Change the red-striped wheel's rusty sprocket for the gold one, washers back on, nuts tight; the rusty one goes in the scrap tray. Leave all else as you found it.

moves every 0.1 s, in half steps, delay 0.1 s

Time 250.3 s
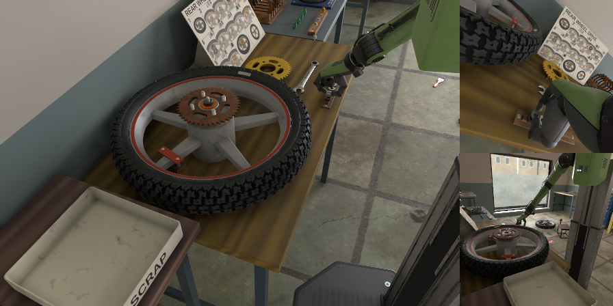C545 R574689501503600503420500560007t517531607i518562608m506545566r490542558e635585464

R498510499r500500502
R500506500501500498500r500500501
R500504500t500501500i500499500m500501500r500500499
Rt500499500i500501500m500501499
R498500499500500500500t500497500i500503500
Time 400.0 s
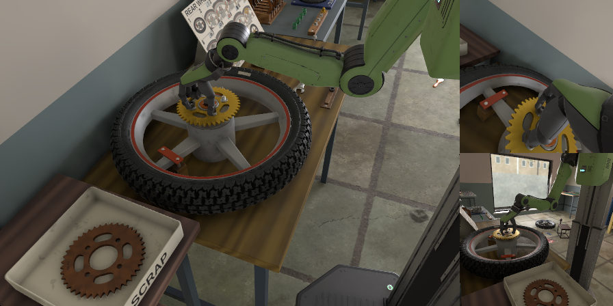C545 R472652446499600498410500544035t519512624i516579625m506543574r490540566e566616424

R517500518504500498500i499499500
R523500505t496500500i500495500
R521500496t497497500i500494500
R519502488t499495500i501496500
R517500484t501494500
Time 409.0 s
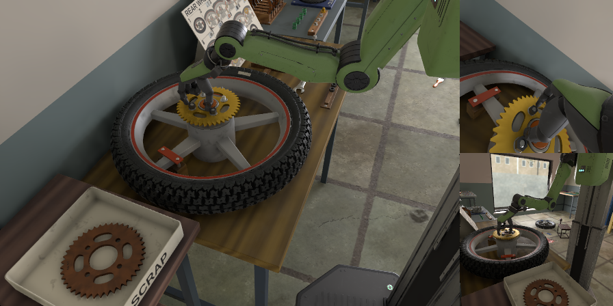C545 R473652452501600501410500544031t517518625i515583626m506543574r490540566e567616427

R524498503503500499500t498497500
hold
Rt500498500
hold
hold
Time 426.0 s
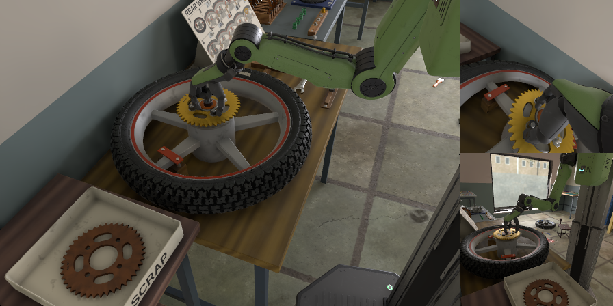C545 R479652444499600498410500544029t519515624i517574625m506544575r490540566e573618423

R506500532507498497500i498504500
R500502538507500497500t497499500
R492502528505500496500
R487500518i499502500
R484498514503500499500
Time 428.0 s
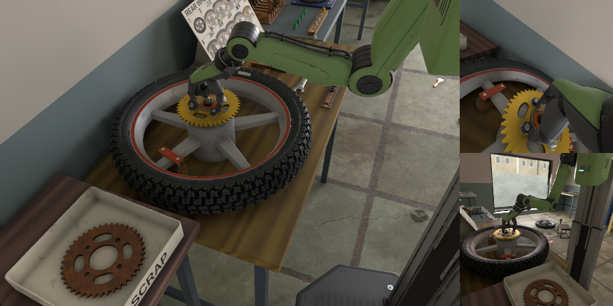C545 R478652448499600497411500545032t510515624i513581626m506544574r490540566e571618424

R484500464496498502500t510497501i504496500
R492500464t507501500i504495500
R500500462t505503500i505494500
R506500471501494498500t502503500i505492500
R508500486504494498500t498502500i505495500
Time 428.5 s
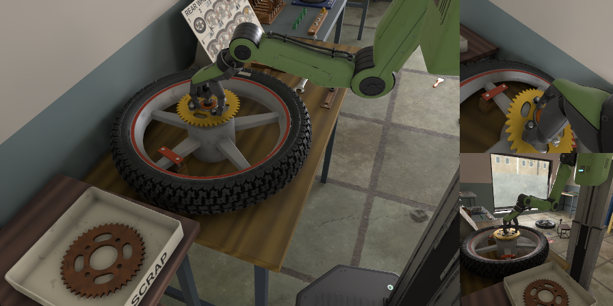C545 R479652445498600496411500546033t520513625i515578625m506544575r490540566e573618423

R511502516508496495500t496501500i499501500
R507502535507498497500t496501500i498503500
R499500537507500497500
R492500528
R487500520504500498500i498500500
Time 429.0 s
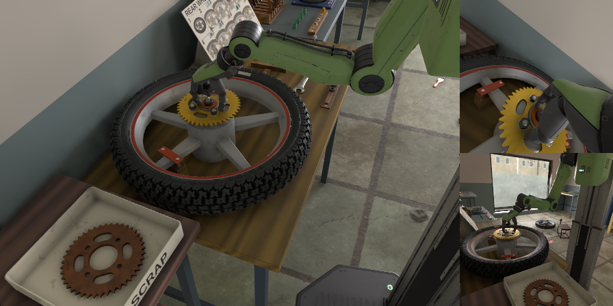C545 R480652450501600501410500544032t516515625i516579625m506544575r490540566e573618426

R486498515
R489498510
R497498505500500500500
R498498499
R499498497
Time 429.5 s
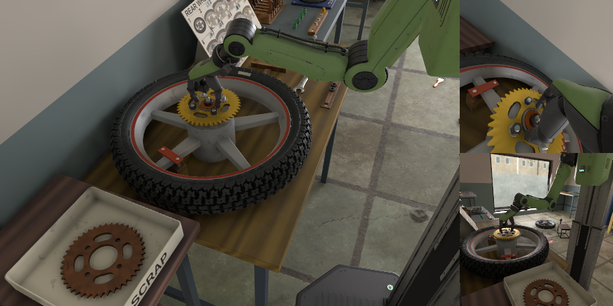C545 R478652453502600503410500544032t516515625i514579625m506544575r490540566e570617428

hold
hold
R500490500501498498500t499509500i500491500
R500480500t499512500i500488500
R496472500501498498500t500502500i501497500
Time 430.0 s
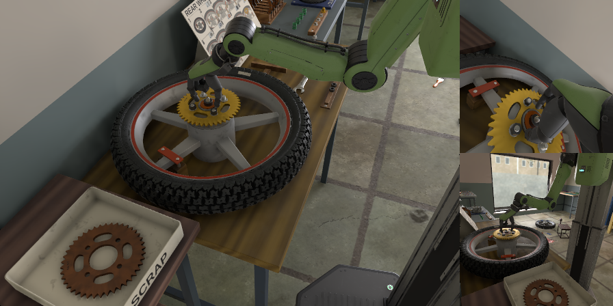C545 R477650453502600503410501543022t515521625i514572626m506544574r490540566e569616428

R492474502501498498500t501513497i502487497m500500498r500500499
R483476501501496498500t500503500i500496500m500500499r500500499
R476482504501496498500t501513497i501487497m500500499
R470492503501496498500t503525491i504475491m500500497r500500497
R468500502502496501500t500505499i500495499m500500501r500500501
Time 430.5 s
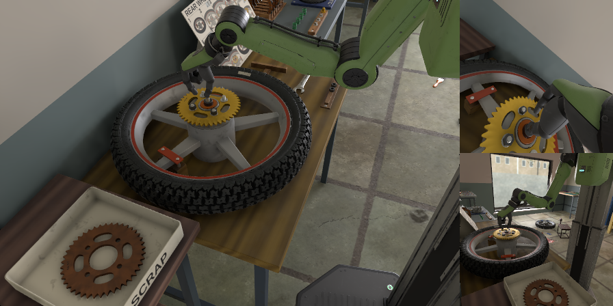C545 R473645454504600505409502541000t516537621i518555622m506544573r490540565e563614429

R475510499501494503500t499490503i498511503
R484514495
R494510494i498509502
R499504497500498500500
hold
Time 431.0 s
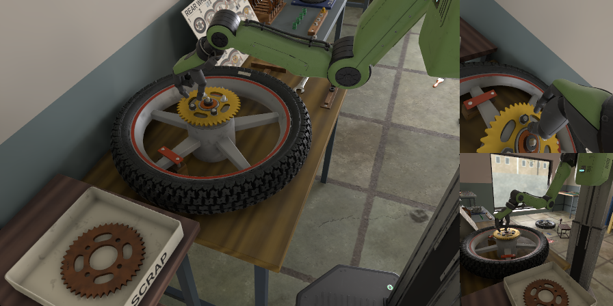C545 R469647453503600505407500538012t515528624i515566625m506544574r490540566e561614428

hold
R497508493499500502500
R496516488498500503500
R498522487
R498522492497500501500
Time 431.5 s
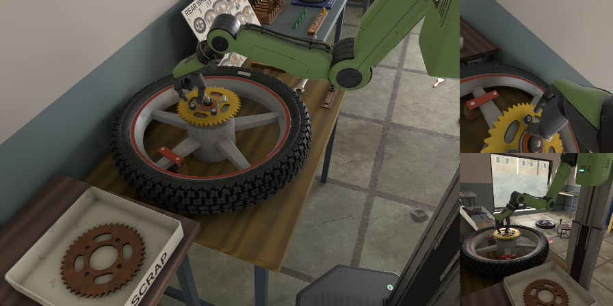C545 R468649451501600504407500538013t515527624i515566625m506544574r490540566e561614427

R498518496
R498512499
R500506500
Rt500501500
Rt500505500i500496500
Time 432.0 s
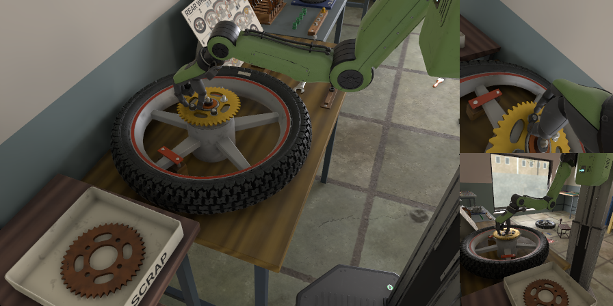C545 R468653451501600503407500538012t515527624i515566625m506544574r490540566e561614426

Rt500506500
Ri500495500
R500502500t500505500i501495500
Rt500499500i501495500
Rt500505499i501495499
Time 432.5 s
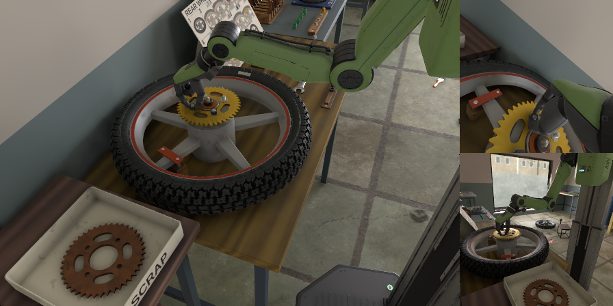C545 R468653451501600503407500538006t515532625i516561626m506543574r490540566e561614426

Rt501515495i502485495m500500498r500500498
Rt503526490i504476489m500500497r500500497
Rt503528488i505474488m500500497
Rt503528488i504473487m500500497r500500497
Rm500500497r500500497
R500500500496506502500m500500497
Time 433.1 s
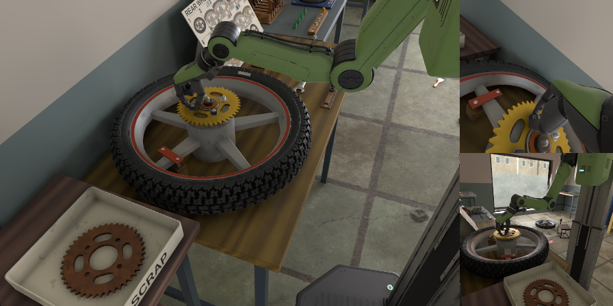C545 R468653451501600503407500538002t515534624i516559625m506544570r490540562e562614426

R502500501491514504500m500500497r500500497
R501500503488518504500
R501500503488520504500m500500497r500501497
R502500504489520507500
R502500504489518507500t506528488m500500497r500501498
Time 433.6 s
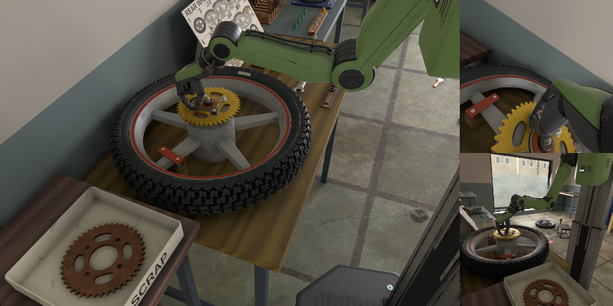C545 R468653451497600495414500550002t513534624i516559625m506544566r490541558e562615426

R502500504489518507500
R503500502489518507500
R503500502489520510500t508528488i504474488m500501499r500501499
R503502502489520510500
R503500502489520510500
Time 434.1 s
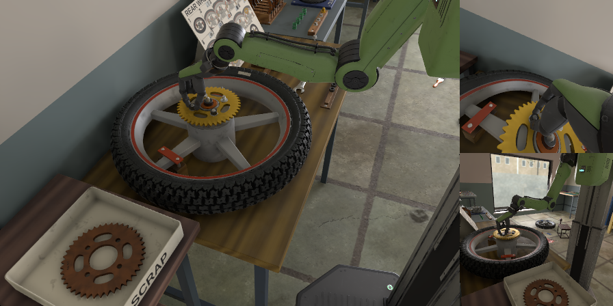C545 R468653451488598486423500564002t512535624i517560625m507544563r490542556e565615427

R503502502488518512500
R505502503488518512500t511527489r500501500
R505502503487520513500
R505504503486520515500
R505504503487520518500t514526489
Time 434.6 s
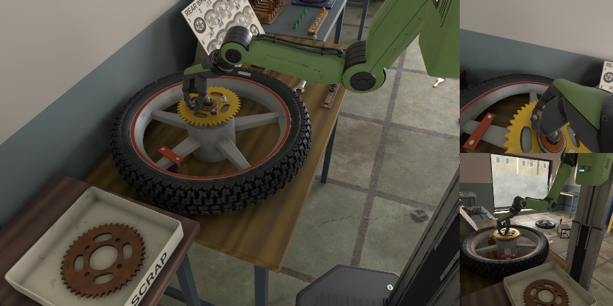C545 R468653451474594478436500577002t509536623i517560626m507545563r490543556e569616427

R507504504486520519500
R507506504486518519500
R504506505492512514500t517525490
hold
hold
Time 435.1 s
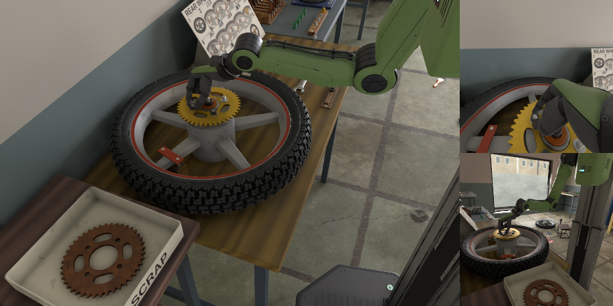C545 R469652451458587474446500584000t509538622i517561626m507545563r490543556e575618427

R497502501500500500500
Rt518524490
R499502502
hold
Rt514520492i503474489
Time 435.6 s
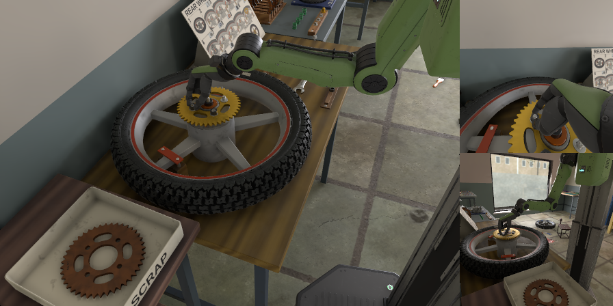C545 R469653451458587474446500584000t510538623i517562626m507545563r490543556e575618427

R498502503501500498500t507508498i500489497
R500502504503498495500t500499500i501500500
R500504504504496493500t500499500i501502500
R500502504504496493500t500501500i501499500
R498494503507494493500t500500499i500500499
R496484502510490495500t500497500i500504500
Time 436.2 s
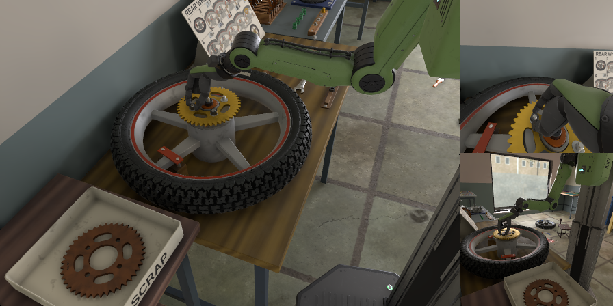C545 R469652451463589475444500583004t510535623i517564627m507545563r490543556e573618427

R497476501513486494500t503493500i499505499m500499505r500498504
R501472498517482492500t505492501i498503499m500498507r500499505
R507474497520478491500t504495501i498500499m500498508r500499505
R510478495521476489500m500500506r500499505
R513480494522474488500t501500501r500499504
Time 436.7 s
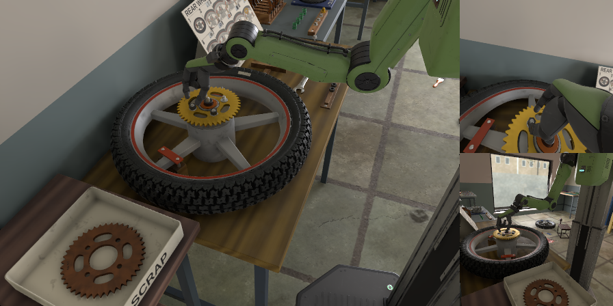C545 R469647451472594482433494574013t513528624i516567625m507543570r490542561e571617428

R516482493523474489500i500499500r500499504
R520484494523474489500m500501502
R523488493522474488500t501500500
R523490493522472488500
R523492493522472488500
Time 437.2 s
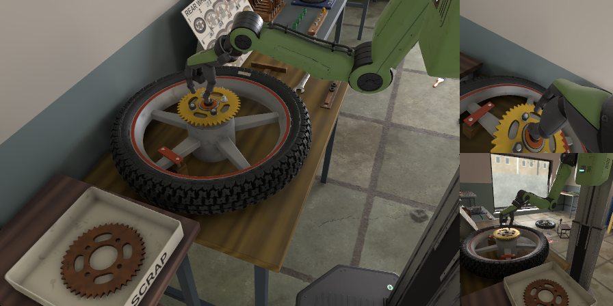C545 R475643450485599497416489553013t514527625i515567625m507544574r490541566e573617427

R523496493522472488500
R522502490520472487500
R520508491519474488500
R517510492519474488500
R514514492516476489500
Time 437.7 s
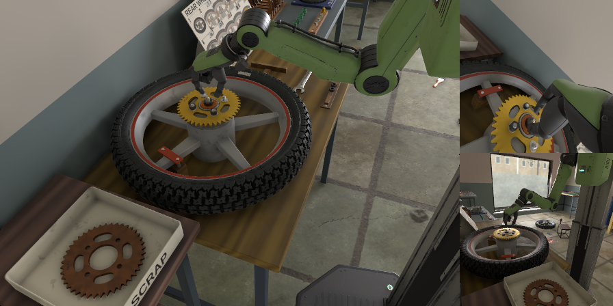C545 R481642449495599514404491528013t515527624i515567625m507544574r490541566e576618426

R510516492515478488500
R503518488509482489500
R497516486505484491500
R496512488503490495500
hold
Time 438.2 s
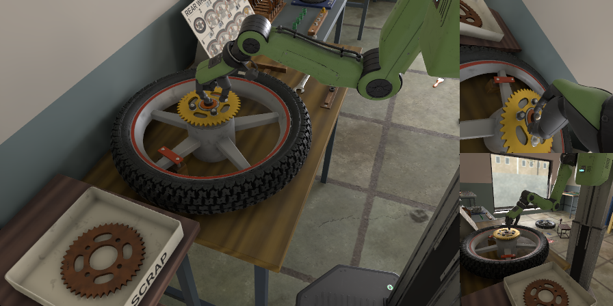C545 R483646447501597525400499509013t515527624i515567625m507544574r490541566e576619423

hold
hold
R499508494493506500500t500502500i500499500
R496516488488510500500t501508498i501493498m500500498r500500499
R496520488491508499500t500504499i500497499m499500500r500499500
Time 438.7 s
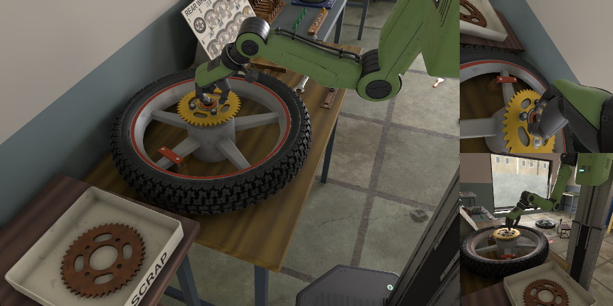C545 R483648446502597524400500509013t515528624i515566625m507544574r490541566e575619422

R499522490t500498500i500501500
R500518496497500501500i499504501r500500501
R501512498
R500506500
hold
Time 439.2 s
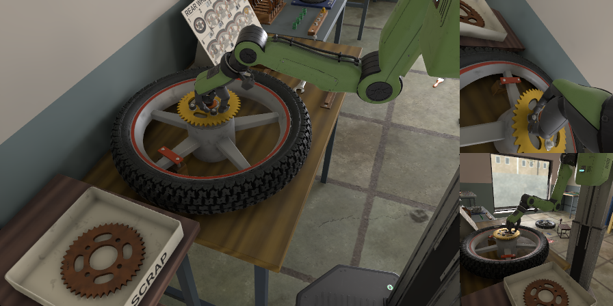C545 R482653444503598519401500512012t515528624i515565625m506544574r490540566e576619420

hold
Rt500504500i500497500
hold
Rt500504500
Rt500504500i500497500
R500500500500500500500i500497500
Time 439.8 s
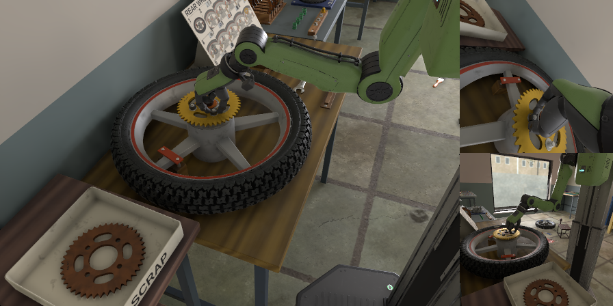C545 R482653444502598519401500512007t515531624i516563625m506544574r490540566e576619420

Rt500501500i500497500
Ri500499500
Rt501511497i501490497m500500498r500500498
Rt502522492i503481492m501500497r500500497
Rt503528488i505475488r500500497
Ri505476489m500500497r500500497
Ri505475489m500500497r500500497
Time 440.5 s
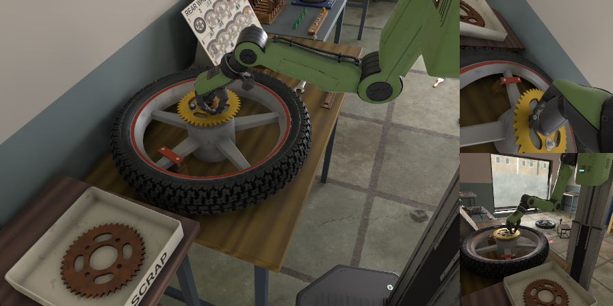C545 R482653444503598519401500512003t515534624i516560624m507544572r490540563e576619420

R500500500497504501500m500500497r500500497
R499500502492512502500m500500497r500500497
R499500502489516503500
R499500502489518503500m500500497r500501497
R499500502489518503500
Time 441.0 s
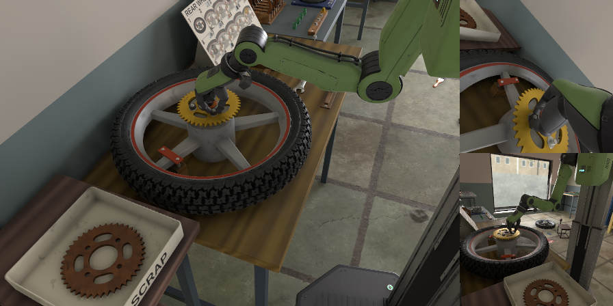C545 R482653444502599512403500522003t514534624i516560625m507544567r490541559e576619421

R500500504489518503500m500500497r500501498
R500500504489520503500
R501500503488520504500t506527489i505476489m500501497r500501499
R501500503488518504500
R501500503488518504500
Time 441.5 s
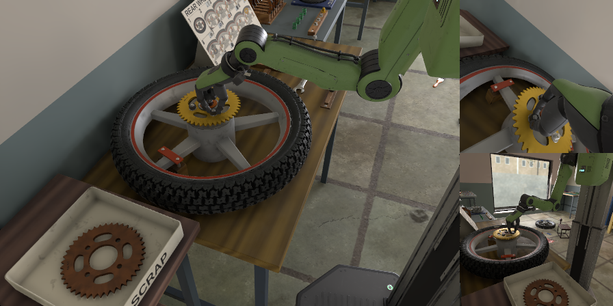C545 R482653444500600502407500537003t513534624i516560625m507545563r490542556e576619422

R501500503488518504500
R502500504490518505500
R502500504490518505500
R502500504489520507500t508527489r500501499
R502500504489520507500
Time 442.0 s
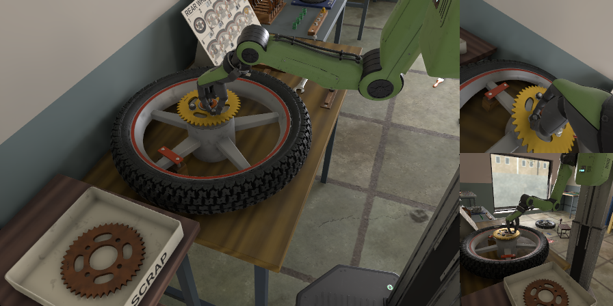C545 R482653444494599491416500554003t512534624i516560625m507545562r490543556e577619423

R502500504489518507500
R503500502488518509500
R503500502489518510500
R503500502489518510500
R503500502488520512500
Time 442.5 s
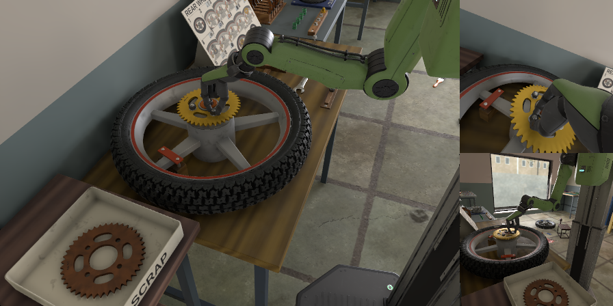C545 R483653444485598484425500566003t513534624i516560625m507545562r490543555e580619424

R503500502487520513500t509527489
R503502502487520513500
R505502503486518515500
R505502503487518518500
R505504503486520519500
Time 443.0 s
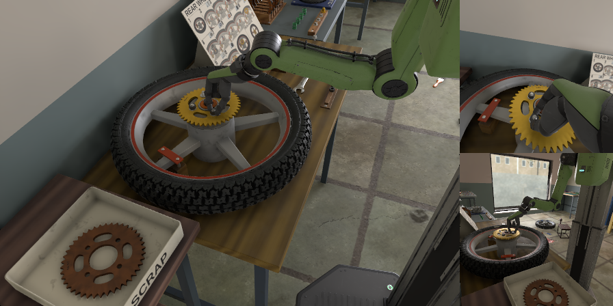C545 R483653444470592476437500578003t512535624i516560625m507545562r490543555e585620424

R505504503485520521500
R505504503487516518500t512526489i505476489
hold
R502504504
hold
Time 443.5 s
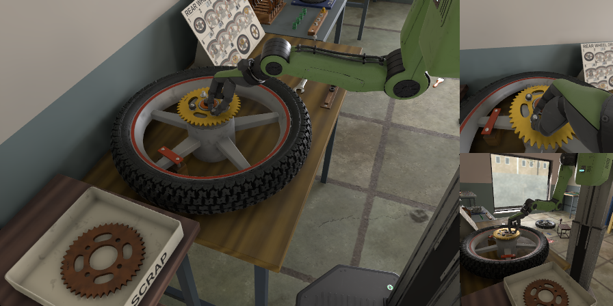C545 R483653444455584471447500585002t511536623i515561625m507545562r490543555e591620424

hold
R500500500500500500500t514525489
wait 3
R501500498500500500500
hold
Rt514524490i505474489
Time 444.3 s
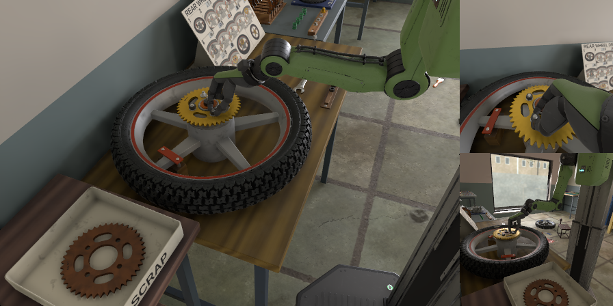C545 R483653443455585471446500584002t511537623i515562625m507545562r490543555e591620423

hold
hold
R500500504502500497500t508512496i502486496
R500500507504498493500t499500500i500499500
R500500507504498493500t500499500i500502500
R499500506504496493500t500501500i500500499
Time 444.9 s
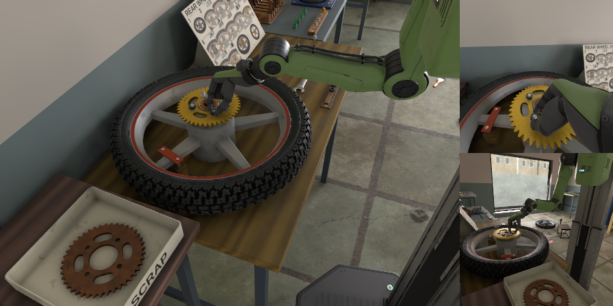C545 R483653444458587472445500583005t511534623i515563626m507545562r490543555e590620424

R498490503507494493500t500500499i500501500
R496480502508492491500t500499499i500502500
R492468505510490487500t500498499i500504500
R487466506514486485500t501496500i500501500m500500501r500499501
R478466512516484482500t502495501m500499505r500498505
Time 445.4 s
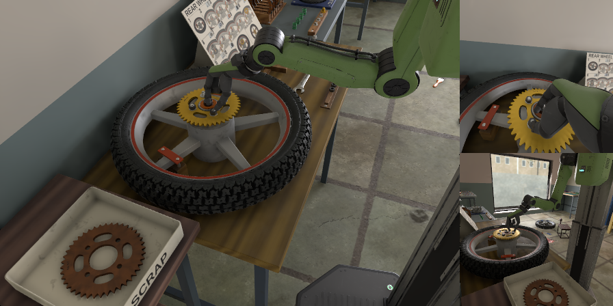C545 R482648445468592476439499579009t512533623i515566625m507545562r490543555e586620425

R470466522516482482500m500498507r500498507
R466472528518482483500t502497501m500499507r500498508
R462480531518482483500
R463490529515482483500t501499501m499501503r500499503
R466498524513482487500r500500502
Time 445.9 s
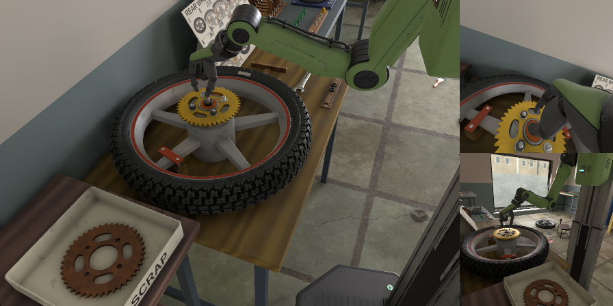C545 R475641452487598487427499568012t514528624i515566625m507544570r490540564e571617429

R477510511511484490500m500500502
R484514499507486493500m500500502
R492510497504492498500
R497502498m500500502
hold
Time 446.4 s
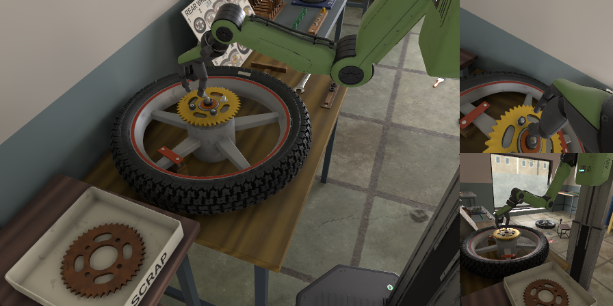C545 R470644454495600493419500559013t514527625i515566625m506544573r490540566e563614430

R500500500500500500500
R500498500t501498500i500502500
R500490500499502502500
R502482501497506505500
R508480503496512510500
R515484507495514511500
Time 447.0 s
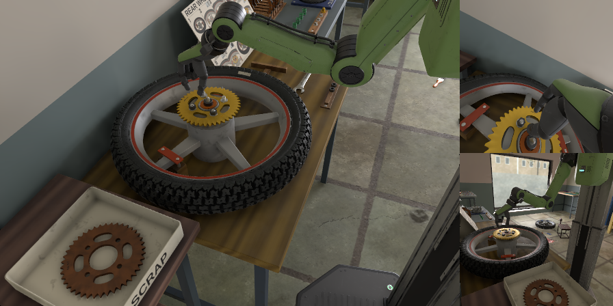C545 R470642454493599492420499561015t515526625i516567625m506544574r490540566e563614430

R528490512495516511500
R540494520495518511500
R553500525497522512500
R564504533496524514500
R574508536497524512500
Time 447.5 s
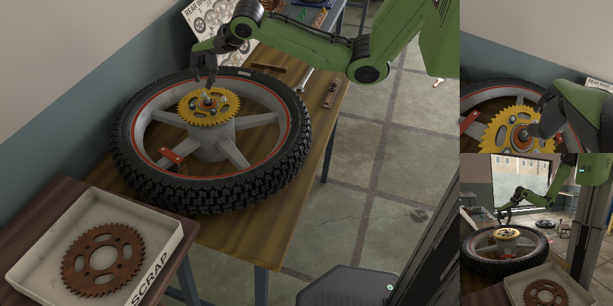C545 R478639458481598491432494573016t515525625i516568625m506544574r490540566e575616434

R581510540497524512500
R587516546497524512500
R592520550495524511500
R593524551495522509500
R593526551493520507500
